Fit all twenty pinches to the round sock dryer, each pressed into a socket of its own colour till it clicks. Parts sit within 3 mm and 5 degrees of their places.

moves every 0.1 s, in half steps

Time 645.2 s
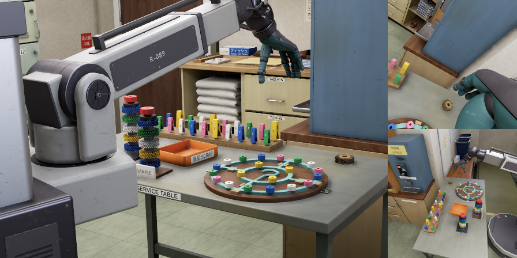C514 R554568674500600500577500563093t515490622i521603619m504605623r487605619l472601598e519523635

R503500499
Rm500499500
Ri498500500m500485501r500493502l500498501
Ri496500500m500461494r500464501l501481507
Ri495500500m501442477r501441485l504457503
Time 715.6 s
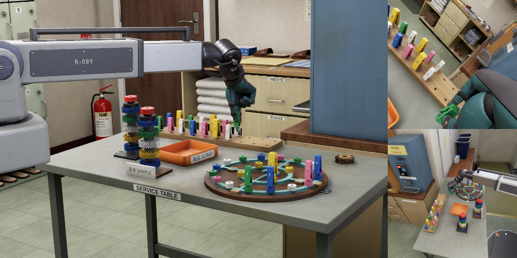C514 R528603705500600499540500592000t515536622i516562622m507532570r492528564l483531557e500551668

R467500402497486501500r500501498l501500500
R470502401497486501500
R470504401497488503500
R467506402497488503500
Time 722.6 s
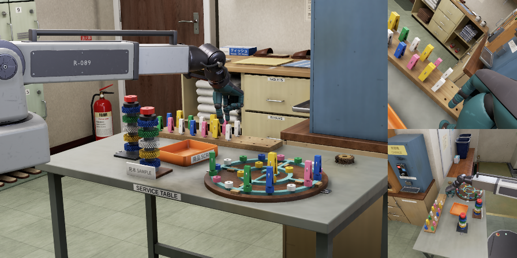C514 R521606720500600500550500586009t515528621i515566623m506536587r492531578l481533570e490554676

R520504604500512500500
R518508592500510500500
R513510568
R508512542
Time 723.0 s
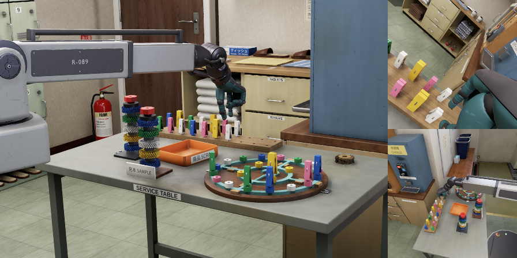C514 R524608738500600499555501583008t515528621i515566623m506536587r492531578l481533570e493555695

R506508518
R503504503
hold
hold
hold
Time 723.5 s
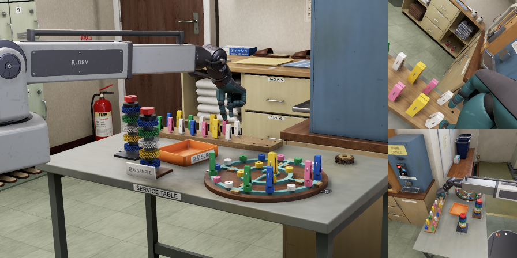C514 R524609739500600500555500583009t515528621i515566623m506536587r492531578l481533570e494556697

hold
R501500498
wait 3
R502510501
R502524501i500498500
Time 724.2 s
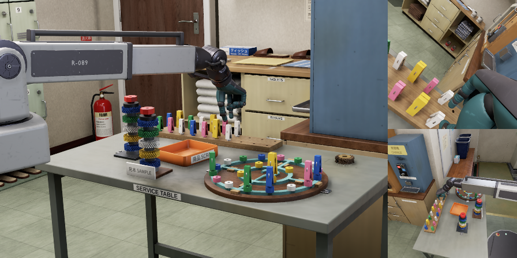C514 R524611739500600500555500583008t515528621i515566623m506536587r492531578l481533570e494557697

R502538501t500504500i501495499
R500544500i501495499
R500536500
R502524501t500503500i500502500
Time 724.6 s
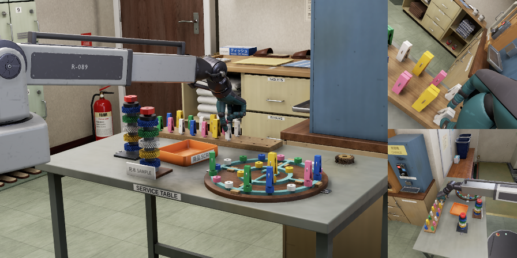C514 R524619739500600500555500583002t515532621i516561622m506536587r492531578l481533570e494564697

R503514499t499503501i499504501
R501508498t499503501
R501504498t500504500
Rt500505500i500498500
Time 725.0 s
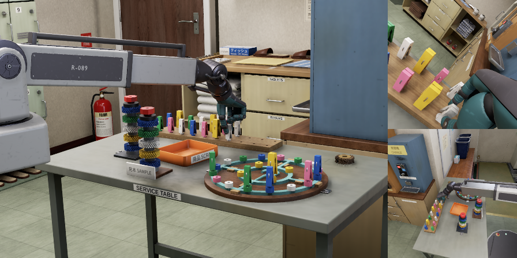C514 R524620739500600500555500583001t515535622i515566623m506536587r492531578l481533570e494566697

Rt500505500i500496500
Rt500500499i500498500
Rt502511495i502488498m500500498r500500498l501499499
Rt503523489i504477493m500498496r500499496l501499497
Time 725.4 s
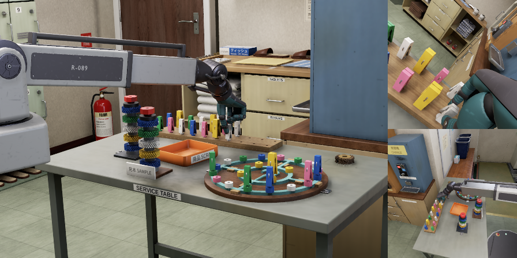C514 R524620739500600500555500583000t515536622i516563622m506536586r492531577l482532570e494566697

Rt505532483i506468488m500498496l502499496
Rm500498496r500499496
Rt505531483i506468487m501498496r500499496l502500496
Rt504529485i505471489m501498496r500499496l501500496
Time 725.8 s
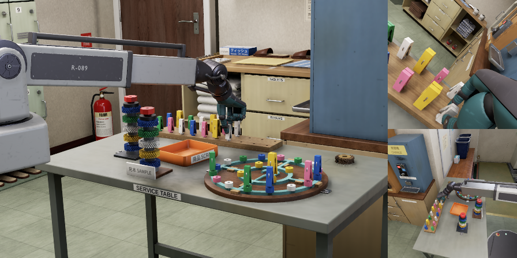C514 R524620739500600500555500583000t515538622i516562622m507534581r492530573l483531565e494566697

R502490501t503525488i504476491m500499496r500499496
R503476499t503522490i504479493m500499496r500499496l501499496
R507456488t503519492i501481494m500499496r500499496l501500496
R518442473t506518493i496483495m500499496r500499496
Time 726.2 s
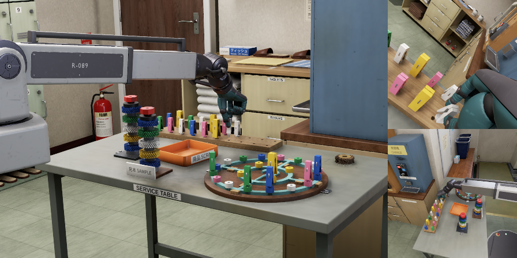C514 R525613737500600500555500583000t512538621i519562622m507533578r492529569l483531560e494561696

R535448447t508517493i498484495m500499496r500499496l500500497
R550460426t507516494i500485496m500499496r500500496
R556474413i502487497m500499496
R556482408t503516494i502488497m500500496r500500497
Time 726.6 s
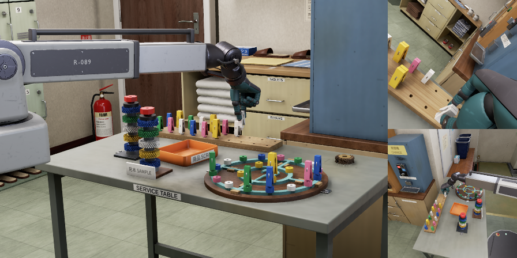C514 R536606721500600500555500583000t517536622i516562622m507532573r492528565l483531557e502553684

R552488407t502516493r500500497
R549490403t501516494m500500497
R545494402i501489497m500500498
R542496400
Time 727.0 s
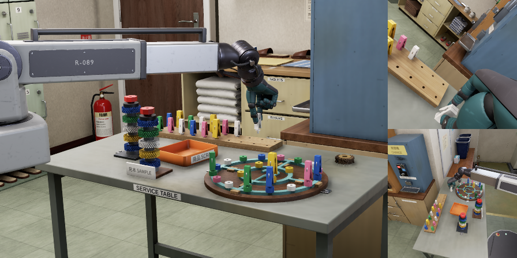C514 R546604700500600500555500583000t517536622i516562622m507532570r492528564l483531557e511551665

R538498399l501500500
R533498399
R532500398497500501500
R528500397
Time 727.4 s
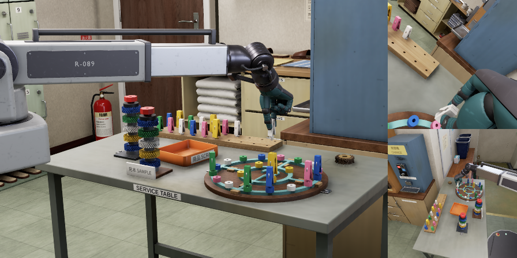C514 R553603677500600500555500583000t517536622i516562622m507532570r492528564l483531556e517551647

R524500395498500499500
R521502394
R516504394
R512504394
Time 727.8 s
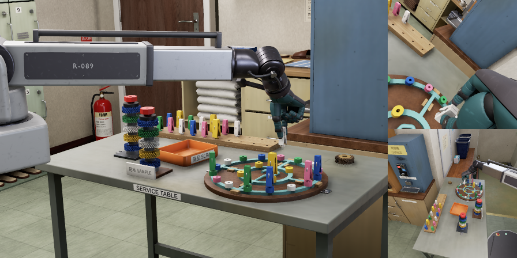C514 R557604654500600500555500583000t517536622i516562622m507532570r492528564l483531556e520551627

R510504394
R505506394497500501500
R503510395
R498512395
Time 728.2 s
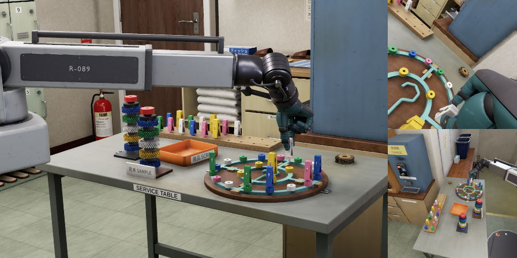C514 R557605630500600499555501583000t517536622i516562622m507532570r492528564l483531556e520552607

R497518403
R495522418
R496526446t500516494
R498528473
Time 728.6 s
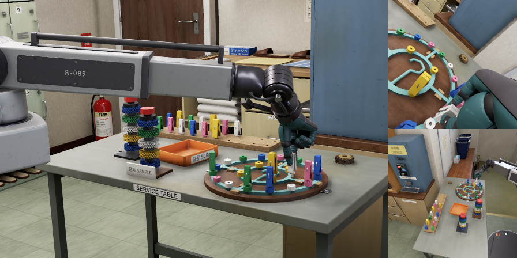C514 R556610615500600499555501583000t516536622i516562622m507532570r492528564l483531556e519556592

R500520494
hold
hold
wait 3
R499500502
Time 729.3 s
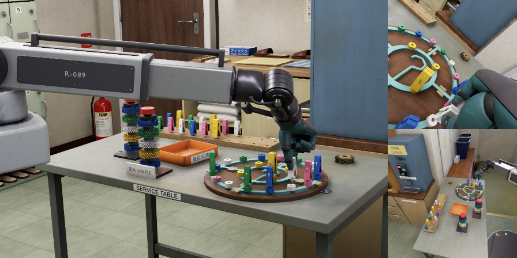C514 R556612615500600499555501583000t515536622i516562622m507532570r492528564l483531556e519558591

hold
R501500503
hold
hold
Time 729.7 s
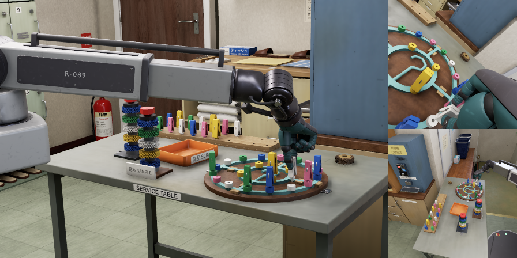C514 R556612615500600499555501583000t515536622i516562622m507532570r492528564l483531556e519558592

R499504502497500503500
R497510501494500504500
R498512499
R500512500
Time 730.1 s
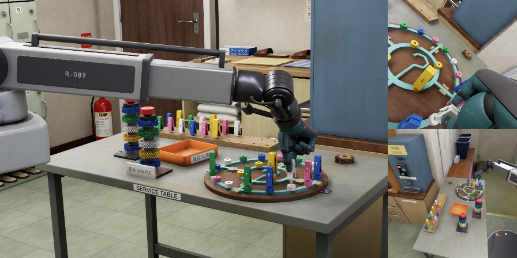C514 R556614615498600496555504583000t515536622i516562622m507532570r492528564l483531556e520559592

R501512503
R501512503
hold
hold
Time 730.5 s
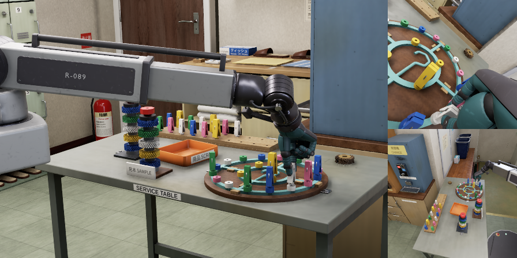C514 R556616615498600496555504583000t515536622i516562622m507532570r492528564l483531556e520561593

hold
R502508501t504527487i504479493m500500502r499501500l500500502
R502516501t507538477i507466485
R499522502t507541473i507461481m500500501
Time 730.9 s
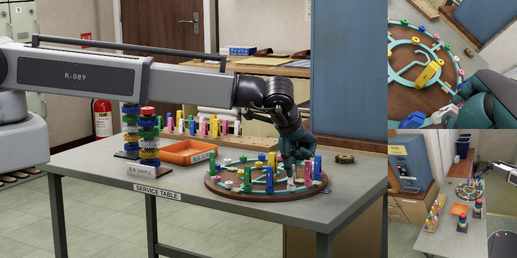C514 R556617615498600496555504583000t515538622i517562622m507532571r492529565l483531557e520561592

R499528502t507541473i507460479m500500499r500500498l501500501
R502530501t507539475i508458478l501500500
R504530502
R502522501
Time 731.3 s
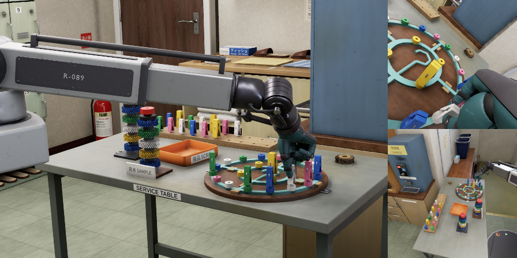C514 R555617615499600497555503583000t514538621i516562622m507532571r492529564l483531557e520563592

R502516501
R502514501
hold
R502516501497500501500
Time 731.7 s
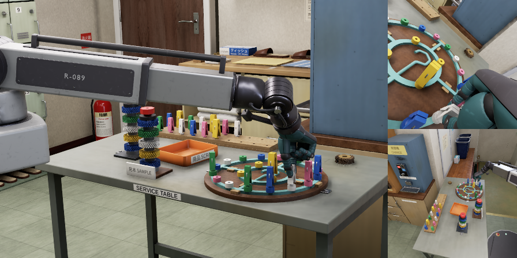C514 R556617615499600496555504583000t514538622i516562622m507532571r492529564l483531557e520562593

hold
hold
R500504500
R500496500
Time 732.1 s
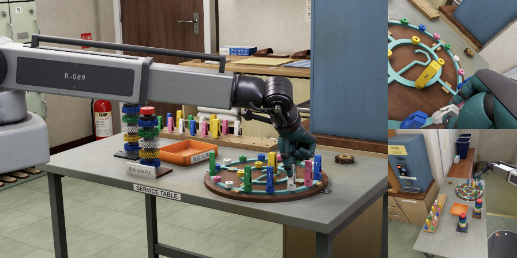C514 R556617615498600496555504583000t514538622i516562622m507532571r492529564l483531557e520562593

R502496501
hold
hold
hold
R500502500t505532483i506468487
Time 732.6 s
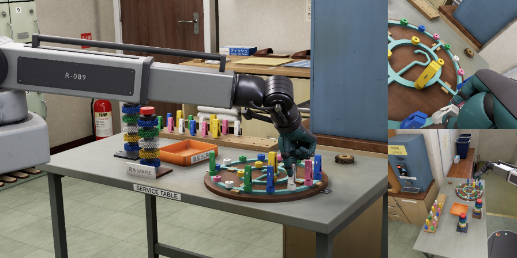C514 R556616615498600496555505583000t514538622i516562622m507532571r492529564l483531557e520561593

R500506500t502512496i502489497r500500499
Rt500499500i500501500r500500501
R501500503r499500500
R501490503r500500499
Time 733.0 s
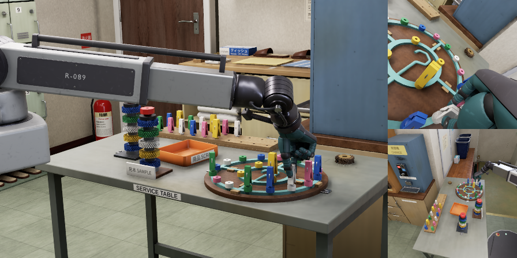C514 R556617615498600496555505583000t514535622i516564622m507532570r492528565l483531557e520561593

R500476504t500500499i499500500r500500499
R501458518t500498499i499502500
R501448539t501492500i500506501m500500503r500500503l500500503
R500456572t501492500i500505501m500501507l500500505
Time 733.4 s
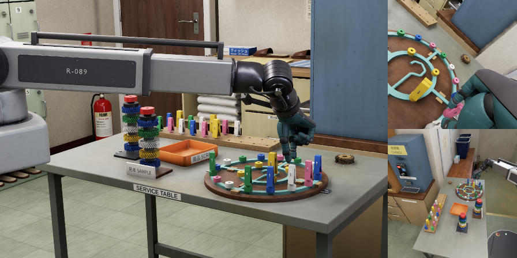C514 R556607620498600495555505583004t514531622i516567623m507532572r492528566l483531558e520554596

R499474597502500501500t501495500i500502500m500500509r499502509l499501510
R496486609m500503510l500501506
R495492611503500499500t500501500i499498500r499501505
R493494610m500503506r500501503l500501502
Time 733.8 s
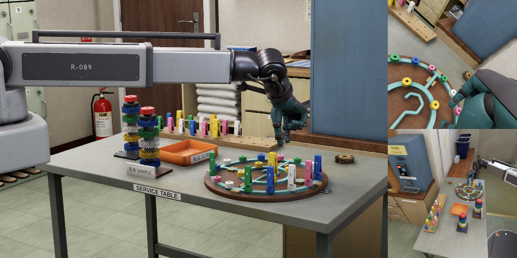C514 R555604644498600496555504583008t515528622i515567623m507535582r492530574l482531565e519551615

R492496612i500499500r500501503l500501502
R489498610503500499500m500501504r500501503l500501502
R489498610l500500505
R487498609r500500502l500500504
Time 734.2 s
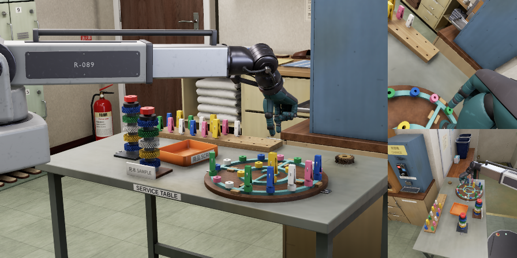C514 R552603668499600497555503583008t515528622i515566623m507536587r492531577l482532569e517550635

R484498610503500499500
R483500608
R481500607
R479502608503500499500
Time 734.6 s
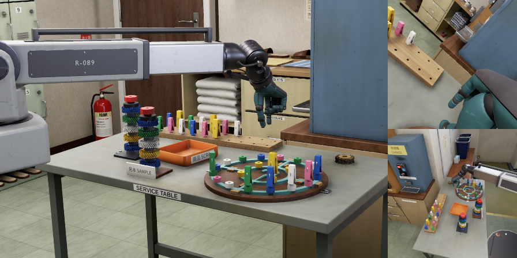C514 R548603692499600497555503583008t515528622i515566623m507536587r492531579l482532570e514550655

R477502607
R477502607
R475502607503500499500
R473502606
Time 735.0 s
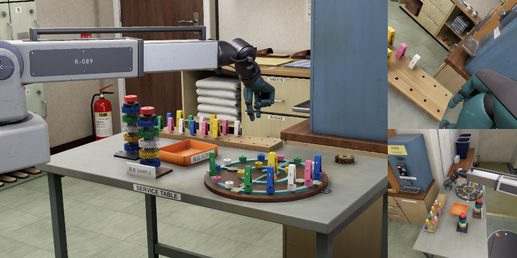C514 R543604716500600498555501583008t515528622i515566623m507536587r492531579l482532570e510551675

R471504605
R469506604
R468508602503500499500
R469510595
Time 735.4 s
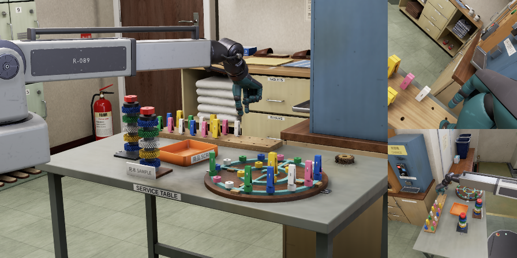C514 R536605738500600499555501583008t515528622i515566623m507536587r492531579l482532570e505552695

R472514584
R480516559
R489516537
R496510516502500501500
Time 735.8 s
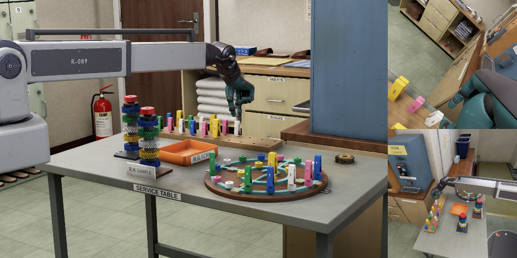C514 R532609750500600499555500583008t515528622i515566623m507536587r492531579l482532570e502555708

hold
hold
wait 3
R502500496
hold
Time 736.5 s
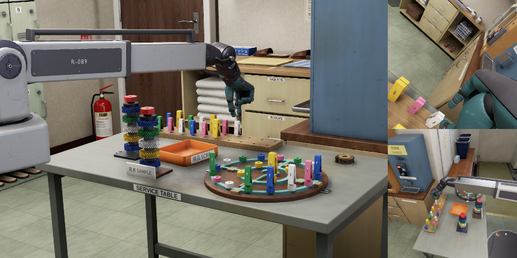C514 R532609750500600500555500583008t515528622i515566623m507536587r492531579l482532570e502556708

hold
hold
R501510503
R502522505t500502500
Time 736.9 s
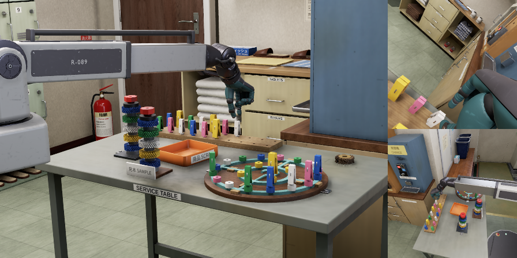C514 R532610750500600500555500583008t515528622i515566623m507536587r492531579l482532570e502557708

R503536503t500505500i500497500
R502544501
R501538498t500505500
R501526498t500504500i500497499
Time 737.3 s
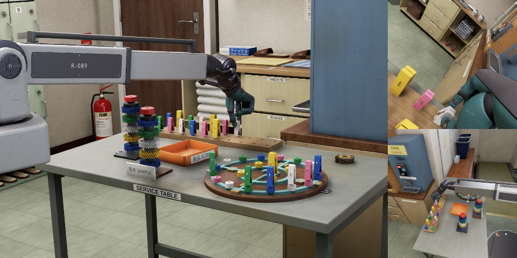C514 R532619751500600500555500583001t515534622i516564622m507536587r492531579l482532570e502564708

R503514499t500504500i501495499
R502508501t500504500i500498500
Rt500505498i500498500m500500499r500500499
Rt502517492i502486496m500499496r500499496l501500497
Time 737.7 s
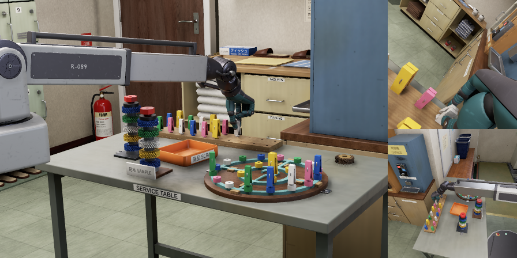C514 R532620751500600500555500583000t515536622i516563622m507536587r492531578l482532570e502566709

Rt504527485i505473490m500498496l501499496
Rt504528485i505470488m500498496r500499496l502499496
R501500498t504524488i505473490m500498496r500499496l502499496
R501492498t503520491i504478493m500498496r500499496l501500496
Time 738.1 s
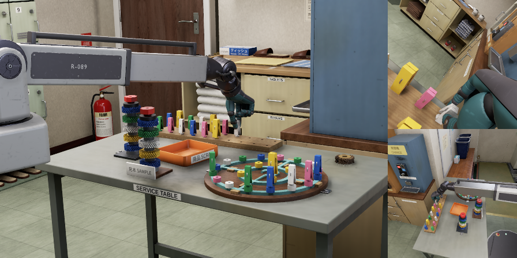C514 R532620751500600500555500583000t515538621i516562622m507534582r492530574l484531565e502566709

R501478498t503517492i503481494m500498496r500499496l501499496
R501456487500498500500t502515493i502483495m500499496r500499496l501499496
R498442469t502513495i500485496m500499496r500499496l501500496
R495448439500498500500t502513495i500487496m500499496r500499496l500500497
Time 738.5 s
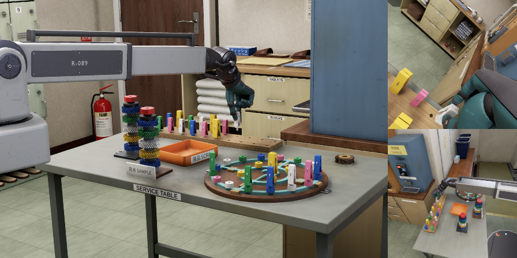C514 R532610746500600500555500584000t515537621i516562622m507532577r492529570l484530560e502558705

R491462412499496502500t503512496i502487497m500499496r500499496
R490474398499496502500i502488497m500499496r500500496l500500498
R491482397500496500500t503512495m500500496
R492488395498496499500t502512495i502489497r500500497l500501499
